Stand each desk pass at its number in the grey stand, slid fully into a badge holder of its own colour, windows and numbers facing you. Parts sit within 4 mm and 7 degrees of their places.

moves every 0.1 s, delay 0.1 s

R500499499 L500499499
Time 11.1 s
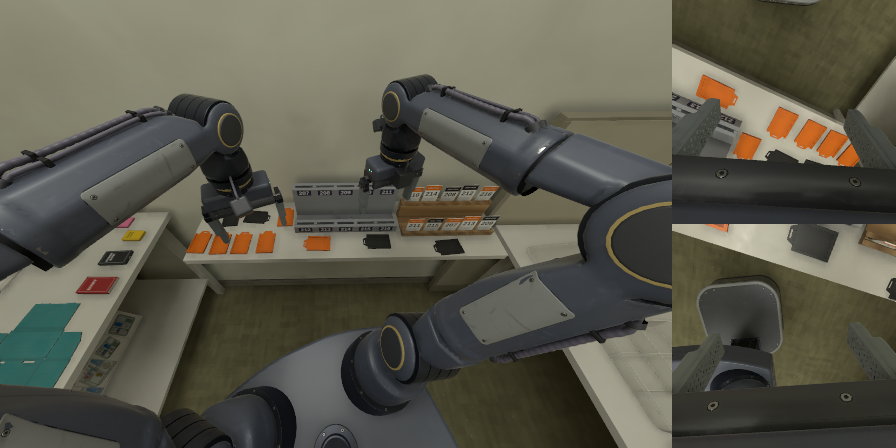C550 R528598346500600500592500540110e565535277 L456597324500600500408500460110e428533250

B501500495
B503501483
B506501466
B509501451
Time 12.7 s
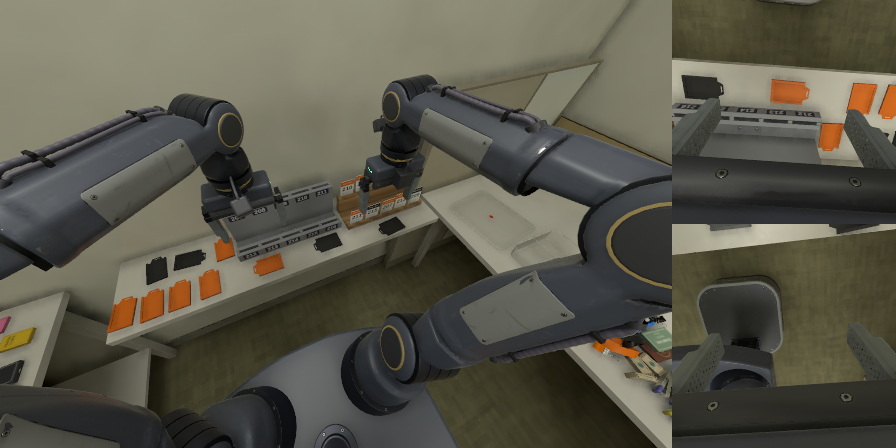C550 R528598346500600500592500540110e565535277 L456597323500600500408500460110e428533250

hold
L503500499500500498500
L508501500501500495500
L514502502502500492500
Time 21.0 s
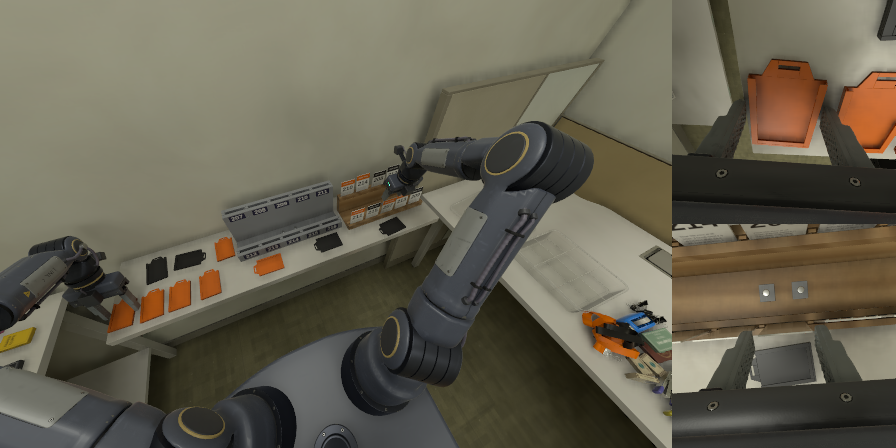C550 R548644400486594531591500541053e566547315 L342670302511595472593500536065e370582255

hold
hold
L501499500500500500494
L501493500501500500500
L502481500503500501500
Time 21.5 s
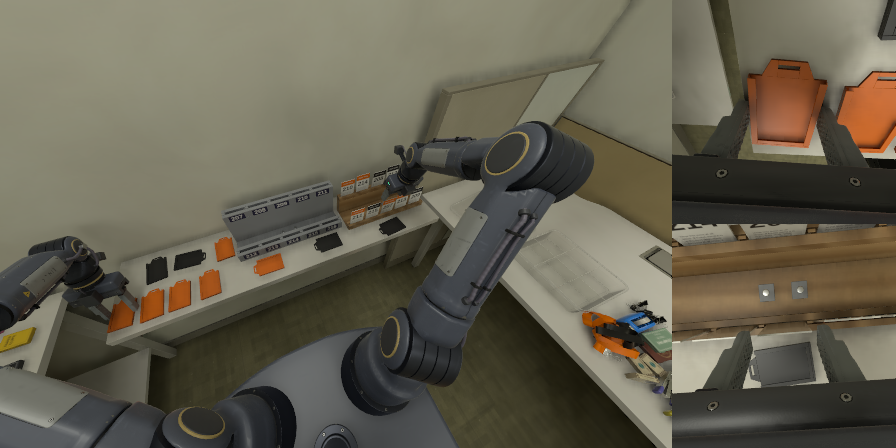C550 R548644400486594531591500541057e566547315 L342670302511595471593500536060e371582255

L507470503508500503500
L517466510513499505500
L526468517516499507500
L532473521517499507500
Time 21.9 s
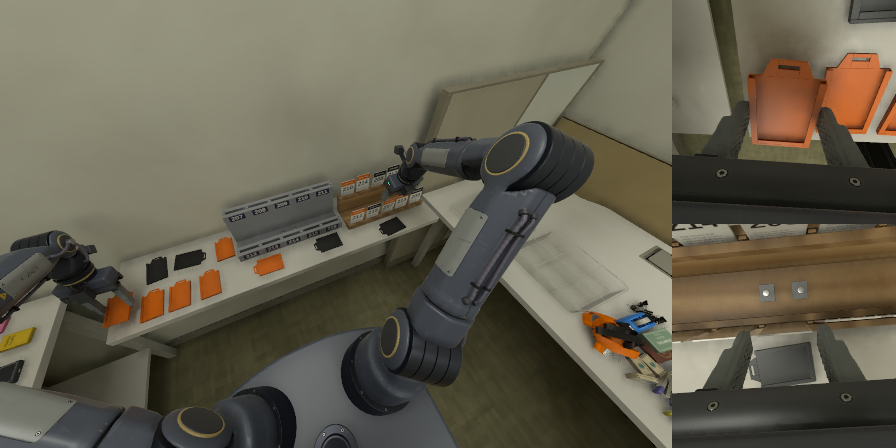C550 R548644400486594531591500541057e566547315 L346660304507598482593500537060e374573249

L536476524518500507500
L536479524518500506500
L536480524518500506500e516478485
L536481524518499507500
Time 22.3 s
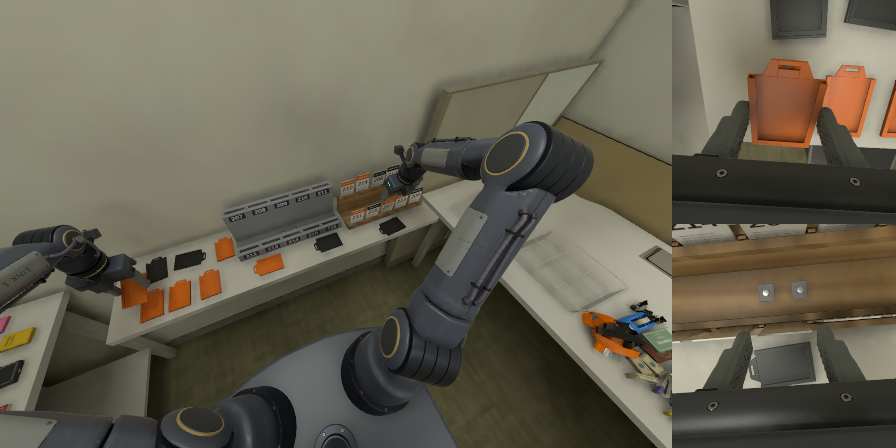C550 R548644400486594531591500541057e566547315 L359650314496600506593501537060e381560241

L537481525518499507500
L537482526517500507500
L536483525517500507500
L537482525518500507500
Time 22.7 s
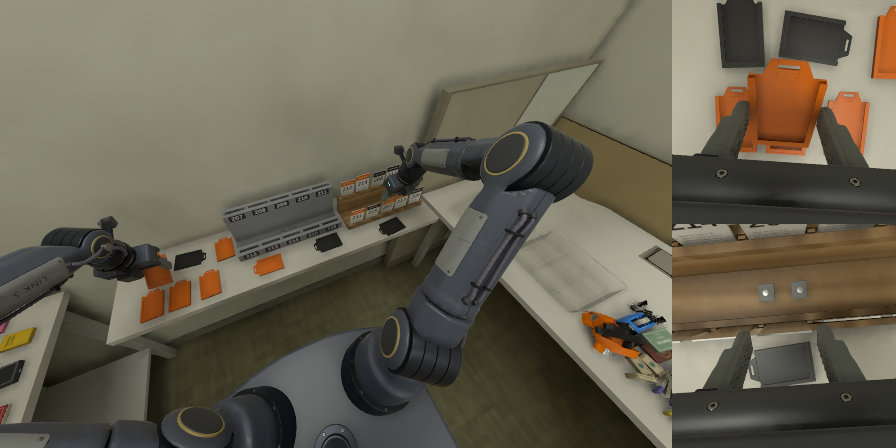C550 R548644400486594531591500541057e566547315 L374643325486594531592502539060e389551237

L536482525518500507500
L536483526518499507500
L537483526518499507500
L536483526517499506500e507498515
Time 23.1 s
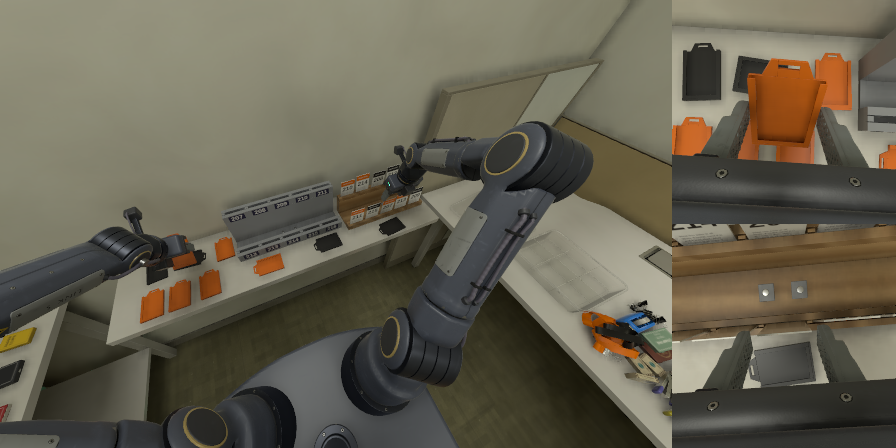C550 R548644400486594531591500541057e566547315 L389636336476581553592502540060e398545240

L536483527518500507500e499504519
L535483528519500507500
L535482529519500507500
L534482529519499507500
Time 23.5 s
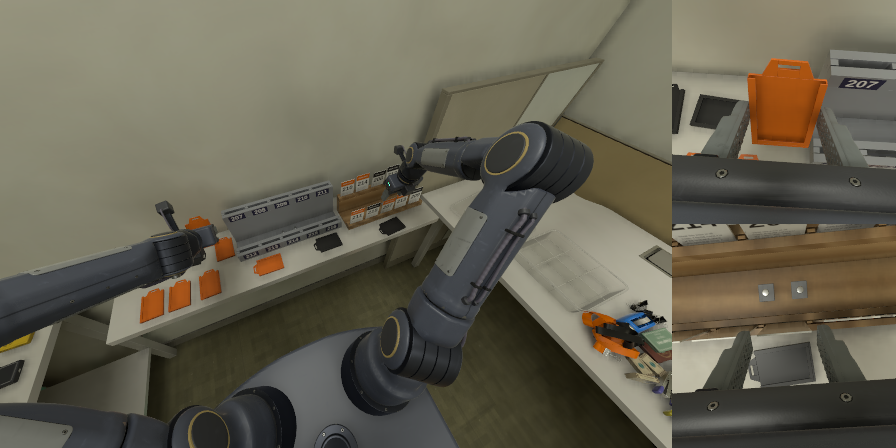C550 R548644400486594531591500541057e566547315 L404629347468563571592502540060e399545248

L531483531518499507500
L526485534518500506500
L517488534515500505500
L503493530510500504500
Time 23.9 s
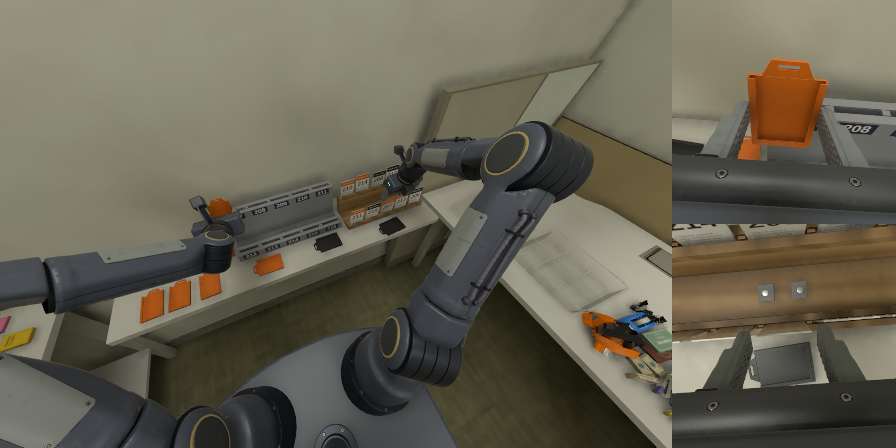C550 R548644400486594531591500541057e566547315 L417623361462540583591500541060e398552264

L496497521505500503500
L495499509502500501500
hold
hold
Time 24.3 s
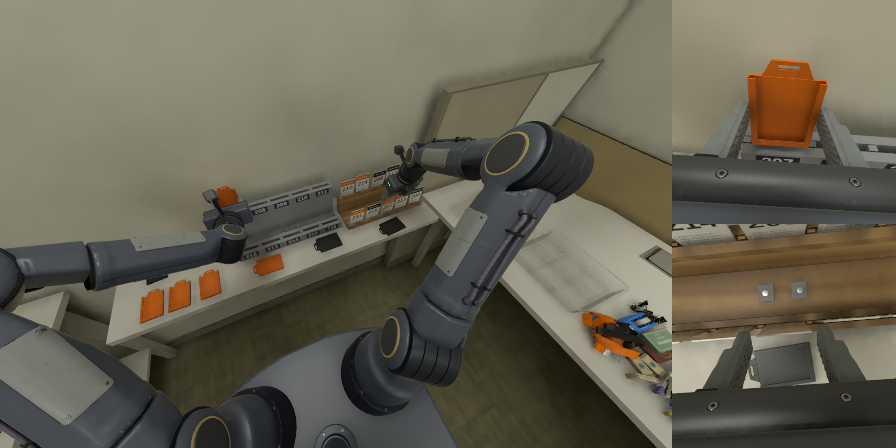C550 R548644400486594531591500541057e566547315 L417621370461531587591500541060e398557272

hold
L500500499
R499500499 L500500500
R499503499502500502500 L498502503
R499505500504500503500 L495505507
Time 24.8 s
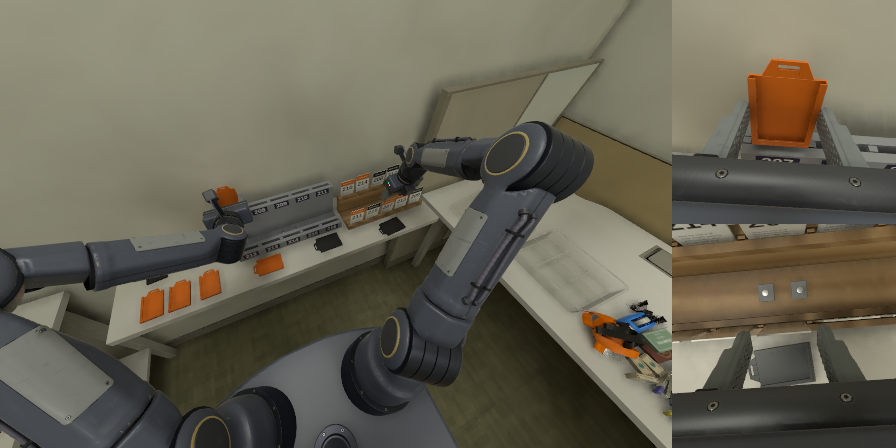C550 R548644400486594531591500541057e566548315 L417621371461531587591500541060e397557273

R500506500504500502500 L496508505
R500506500503500501500 L499511501
R499506499 L500513499
R499505499501500500500 L500515499
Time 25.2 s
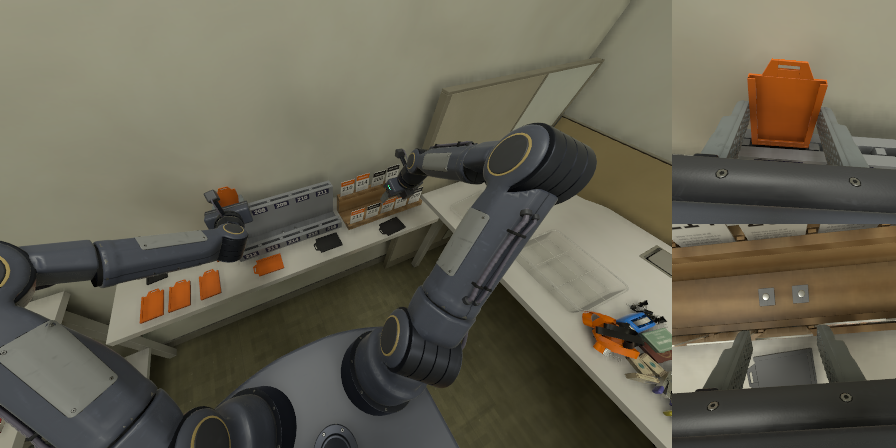C550 R548647400483592536591501541057e567548315 L416625373461531587591500541060e396561276

R500504499 L500514499
R500503499 L500510499
L500505499
R500503499
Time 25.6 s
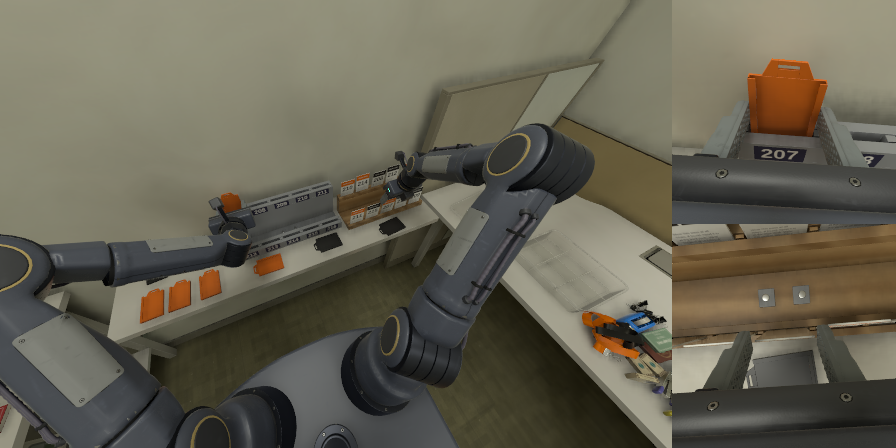C550 R548648400483592537591501541057e567549316 L416630373461531587591500541060e396563278

hold
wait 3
R500499499500500500493 L500499499500500500510
L500499499500500500505
hold
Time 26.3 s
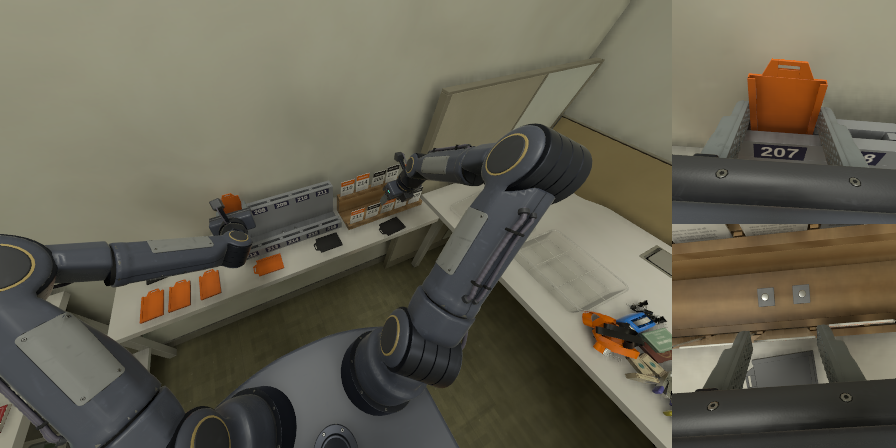C550 R548649400483592536591500541057e567549316 L416631373461531587591500541060e396564278

hold
R500499499500500500494
hold
R500491498 L501499495
R500478497 L503499489
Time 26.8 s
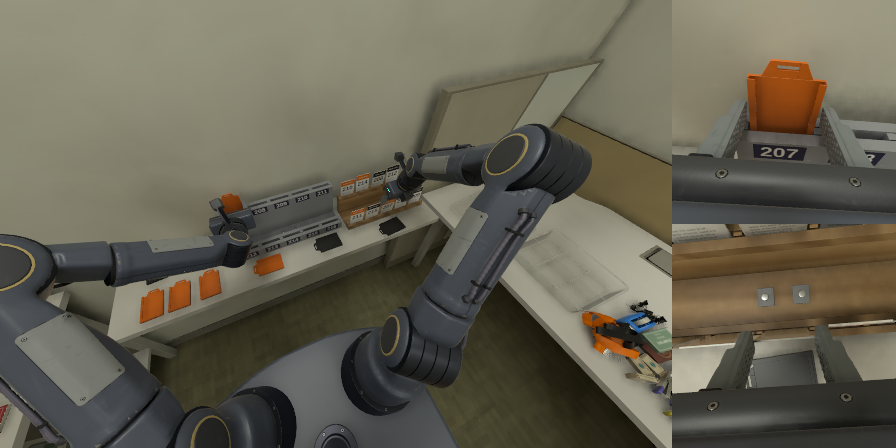C550 R548649400483592536591501541054e567549316 L416631373461531587591500541065e396564278

R499462493 L505499482
R496452486 L507500477498499499500
R487450479 L503501475495499498500
R477455474 L495503477493499497500
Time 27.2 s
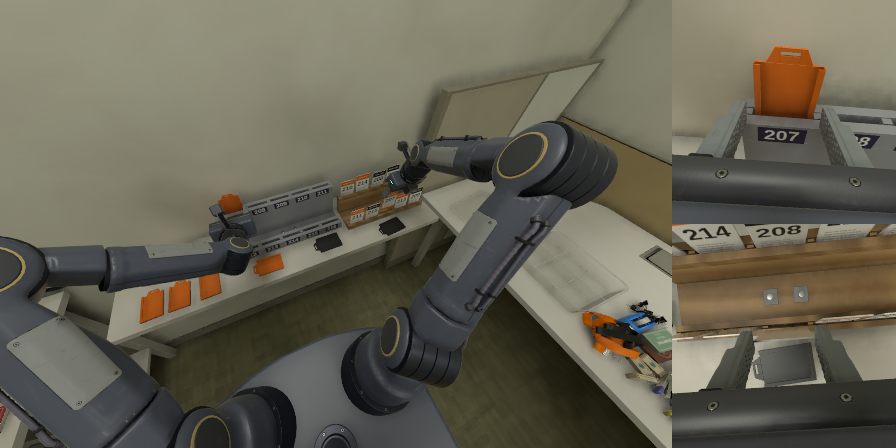C550 R547634397483592536591500541053e566542304 L418631365461533586591500542065e396560275

R467460472499500500500 L483506480492499496500
R461466473 L476508482491499495500
R456470474499500499500 L471509484489499494500
R453473476 L469509485489499494500
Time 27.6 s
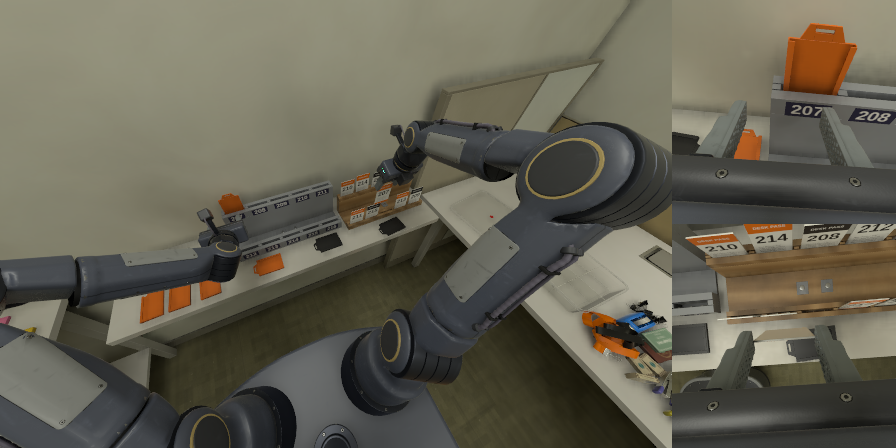C550 R535620387483592536591501541053e564537295 L413633359461543582590500543065e394557268

R452475477499500500500 L468509487489499494500
R450476479 L467510487489499495500
R450479481 L468509488489499495500
R448481481 L467509488489499495500
